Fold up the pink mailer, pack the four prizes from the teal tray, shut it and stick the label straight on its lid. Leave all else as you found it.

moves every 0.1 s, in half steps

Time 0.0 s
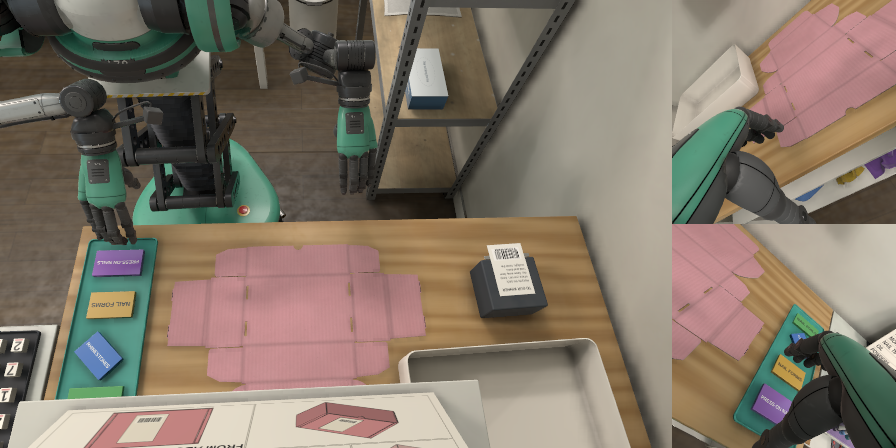C564 R410687343499600501509501400096t515488623i521606624m504606625r487607622l472604602e323645358 L511688373499600500491500600096t515512623i521394624m504394625r487393622l472396602e499695458

hold
R500492500e499484503 L500492500
R501474502e497456508 L499476503e498484496
R499458503497500499500e497434512 L499460503e496470495
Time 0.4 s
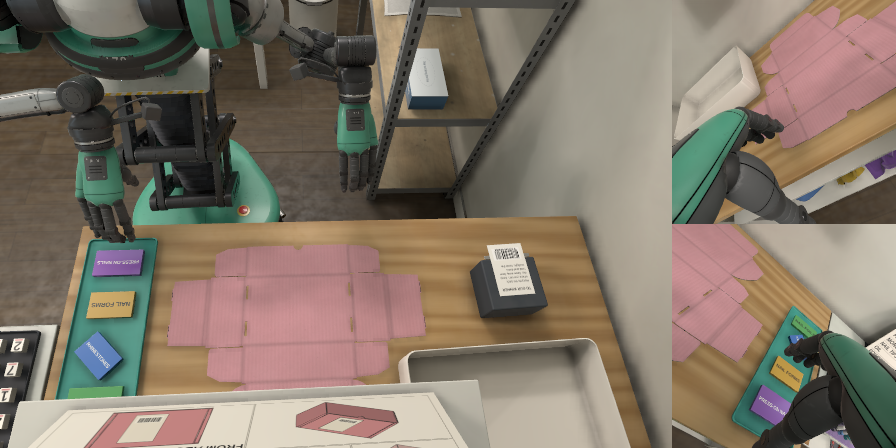C564 R410683343499600500509500400096t515488623i521606624m504606625r487607622l472604602e322640359 L511685373499600500491500600096t515512623i521394624m504394625r487393622l472396602e499694458

R499452503e497428517 L499454503498500501500e497460499
R498458501500500500500e497434517 L500456500e498458501
R500470500e500448513 L500470500e496464502
R501488497503500501500e499470507 L501488497502500499500e496482500
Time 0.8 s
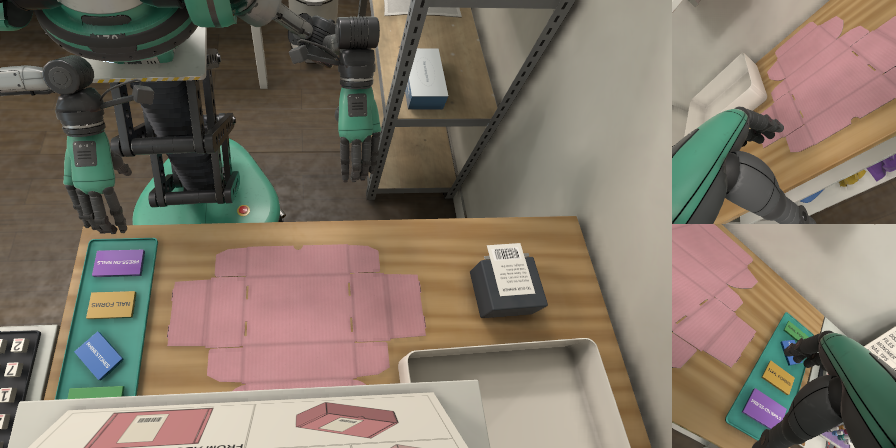C564 R410675343499600500509500400096t515488623i521606624m504606625r487607622l472604602e322626362 L511676373499600500491500600096t515512623i521394624m504394625r487393622l472396602e499685458

Re501490502
R499504498
hold
hold
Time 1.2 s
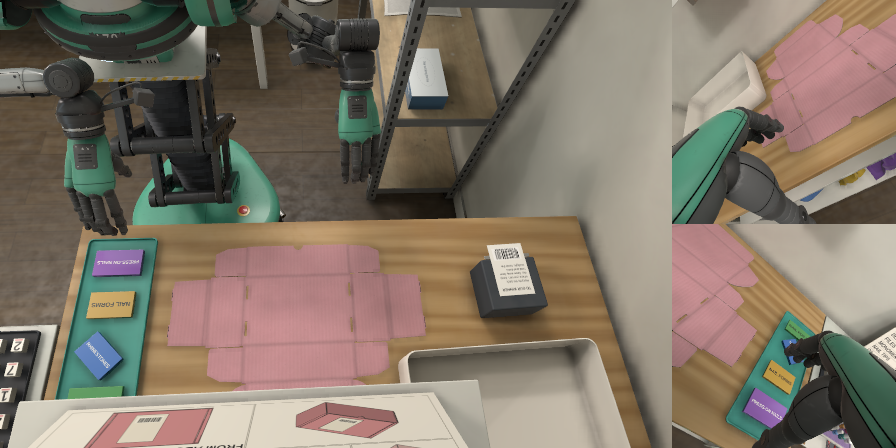C564 R410676343499600501509501400096t515488623i521606624m504606625r487607622l472604602e322625362 L511677373499600500491500600096t515512623i521394624m504394625r487393622l472396602e498685458

hold
L497500499
L492508493
L481520483503500501500e494508492
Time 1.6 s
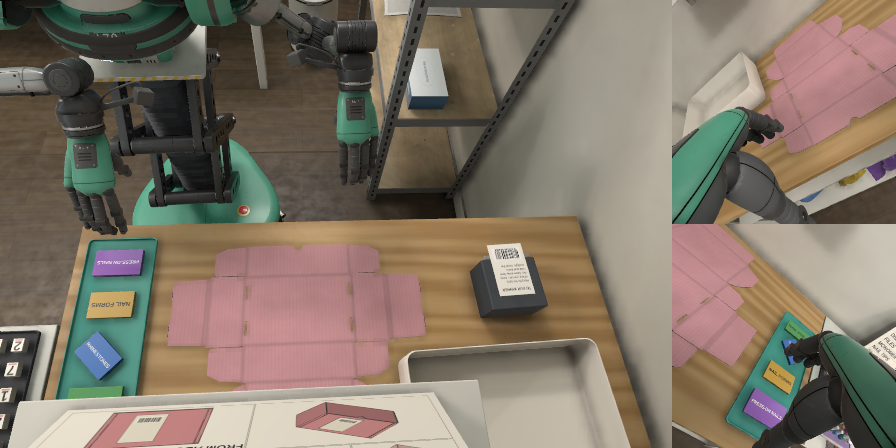C564 R410676343499600501509501400096t515488623i521606624m504606625r487607622l472604602e322625362 L510678372499600500491500600096t515512623i521394624m504394625r487393622l472396602e498685458

L467530474504502505500e490514483
L456538464504502505500e486516480
L442546457504502503500e482520477
L427550455504504503500e479522475
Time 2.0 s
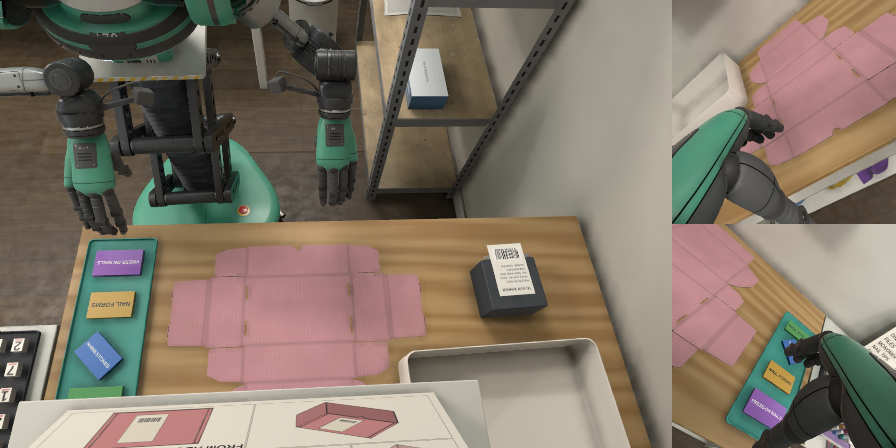C564 R410676343499600501509501400096t515488623i521606624m504606625r487607622l472604602e322625362 L498688364497600504493496600096t515512623i521394624m504394625r487393622l472396602e496688453

L414550450502506504500e475524472
L401548450502508504500e474522468
L391546453499510503500e471524467
L383538456496510502500e468522466
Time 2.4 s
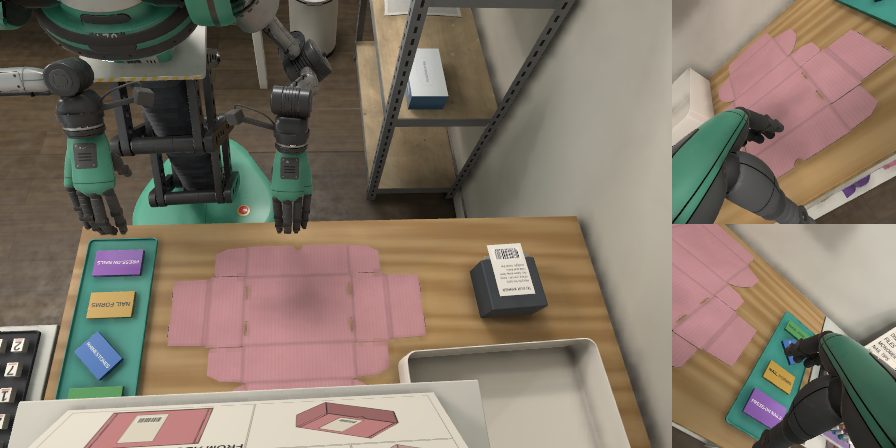C564 R410676343499600501509501400096t515488623i521606624m504606625r487607622l472604602e322625362 L476698354495600505499495600096t515512623i521394624m504394625r487393622l472396602e490693446

L380530462496512500500e466520467
L381520471494512501500e470516470
L386516480492512502500
L396510486492512502500
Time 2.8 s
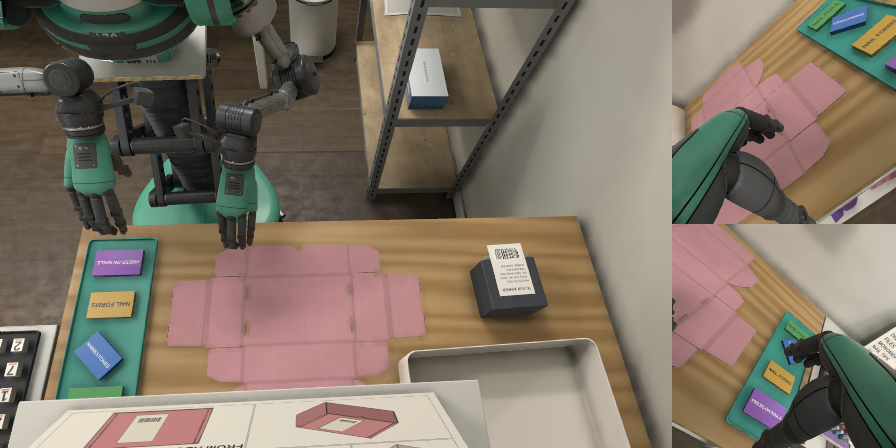C564 R409676343499600501509501400096t515488623i521606624m504606625r487607622l472604602e322625362 L451703348495600501508499600096t515512623i521394624m504394625r487393622l472396602e484697439

L412504492494512501500
L430502494494510501500
L450500497494506501500e491504491
L471500500
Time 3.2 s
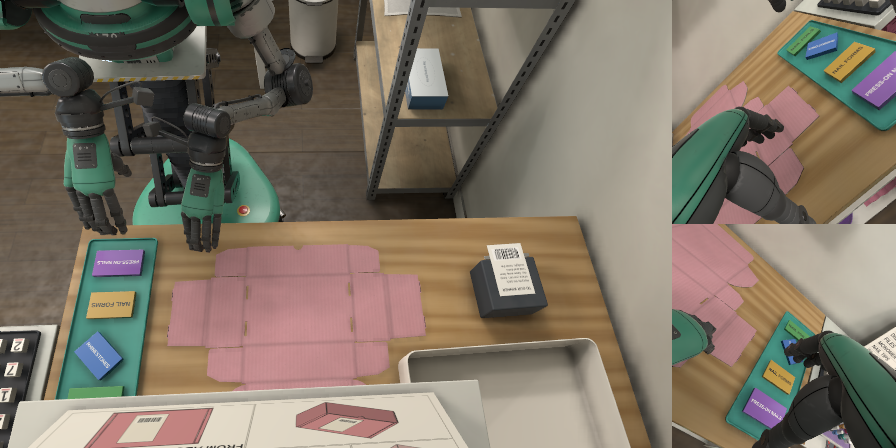C564 R409676343499600501509501400096t515488623i521606624m504606625r487607622l472604602e322625362 L437703347495600497514503599096t515512623i521394624m504394625r487393622l472396602e479699435

L489500501498502501500
hold
hold
hold
B500504500
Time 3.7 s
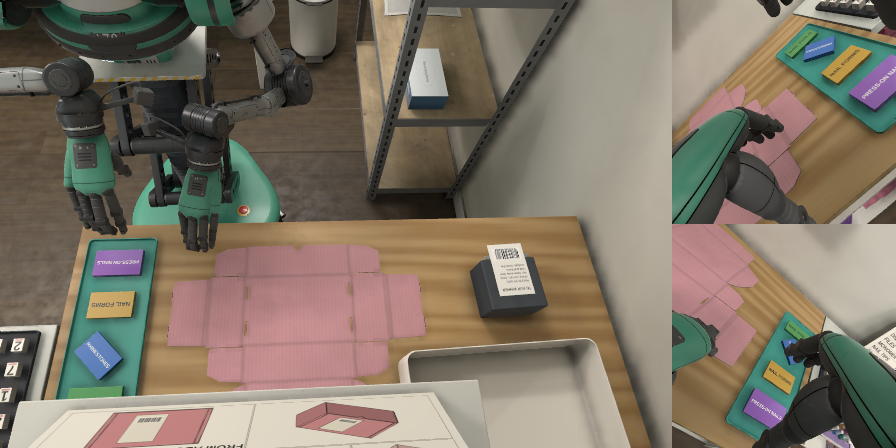C564 R410676343499600501509501400096t515488623i521606624m504606625r487607622l472604602e322625362 L437703347495600497515504599096t515512623i521394624m504394625r487393622l472396602e479699435

B501513501
L503500501 B502523503
B503532504
B503540504
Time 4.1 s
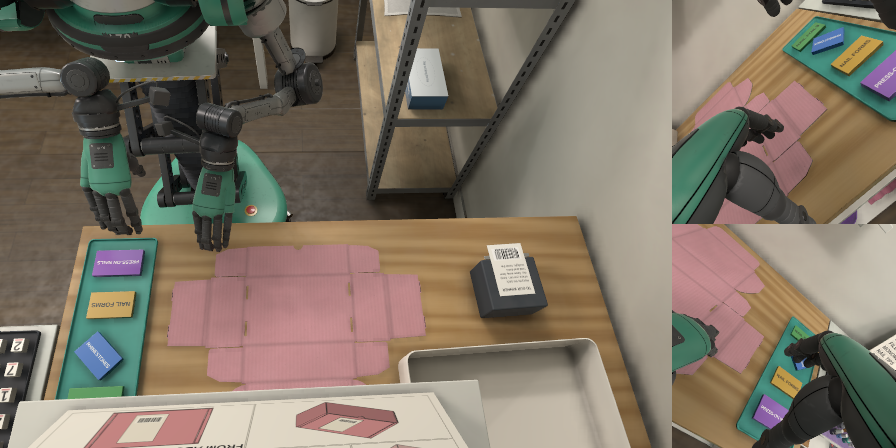C564 R418676343499600501510501400096t515488623i521606624m504606625r487607622l472604602e331625362 L446703347495600497514504599096t515512623i521394624m504394625r487393622l472396602e488699436

B503547504
B504553505
B504557506
B504559507
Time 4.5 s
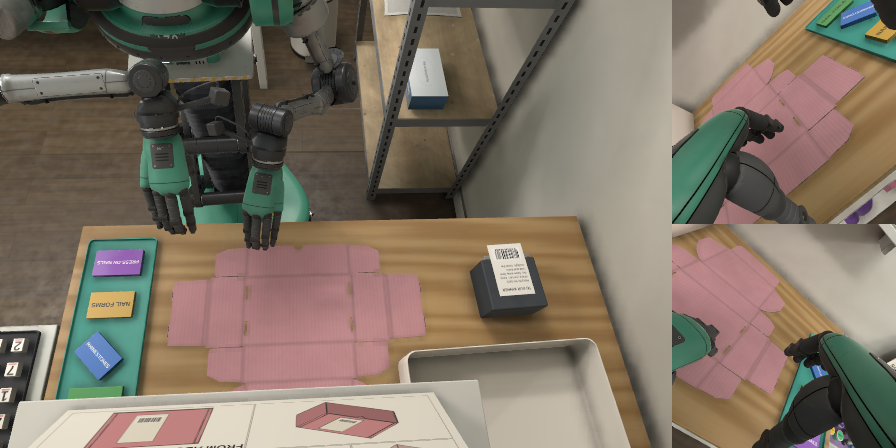C564 R443676344499600501511501401096t515488623i521606624m504606625r487607622l472604602e355625361 L470703348495600497513504599096t515512623i521394624m504394625r487393622l472396602e511699438

B504560507
B504560506
B504558506
B504554506
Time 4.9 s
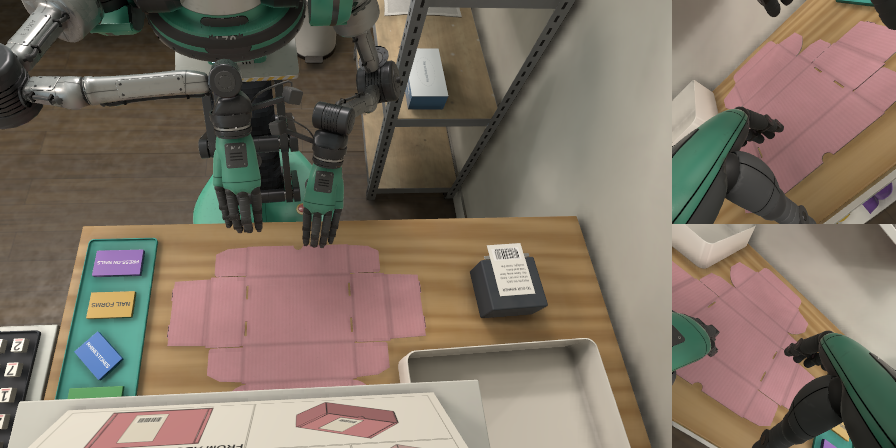C564 R472676346499600501513501401096t515488623i521606624m504606625r487607622l472604602e383625361 L498703351495600497511504599096t515512623i521394624m504394625r487393622l472396602e537699441

B504549505
B503542504
B502534503
B502525503
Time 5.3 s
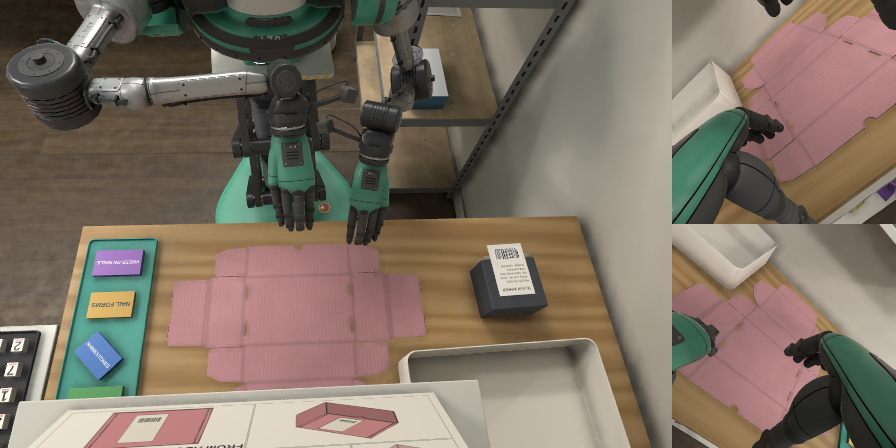C564 R492676347499600501514501401096t515488623i521606624m504606625r487607622l472604602e403625361 L519703352494600497509504600096t515512623i521394624m504394625r487393622l472396602e556699443

B502516502
hold
hold
hold
